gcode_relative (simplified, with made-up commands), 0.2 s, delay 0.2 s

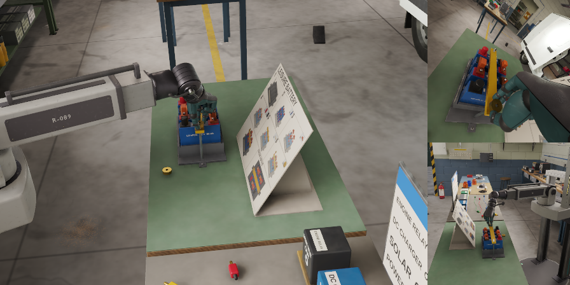R 663 49 144, -1 1 -100, 74 68 0, 21, tips 13 28 122, 23 64 123, 6 64 122, -8 29 64, -17 31 56. Base. Camera 81 -1218 949, 38 76 -54, 88 -47 -5

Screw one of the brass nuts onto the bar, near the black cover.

G91 G1 X0.0 Y0.0 Z0.0 A0.2 B-0.2 C-18.7 S5.9
M100 (thumb) 1.2 -0.2 0.5
